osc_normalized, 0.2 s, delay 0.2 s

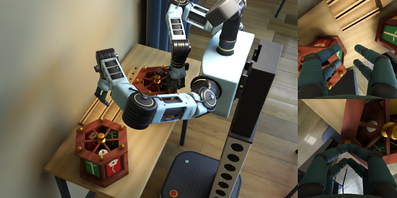R 229 27 209, 1 1 -100, 69 -72 0, 0, tips 19 -4 128, 19 7 130, -19 6 131, -19 -6 131. L 442 240 245, 0 0 -100, -48 -88 0, 28, tips 18 22 131, 19 -22 131, -19 -22 131, -19 22 131. Base. Camera -65 1085 1285, 25 -64 -73, -92 -39 2

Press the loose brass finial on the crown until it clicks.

[0.009, -0.018, 0.146, 0.015, -0.016, 0.000, 0.99, 0.000, -0.013, 0.000, 0.000, 0.036, 0.015, 0.000, 0.041, 0.020, 0.000, -0.049, 0.020, 0.003, 0.000, -0.001, 0.000, 0.000, 0.000, 0.51, 0.000, 0.000, 0.000, 0.000, 0.000, 0.000, 0.000, 0.000, 0.000, 0.000, 0.000, 0.000, 0.000, 0.000, 0.000]
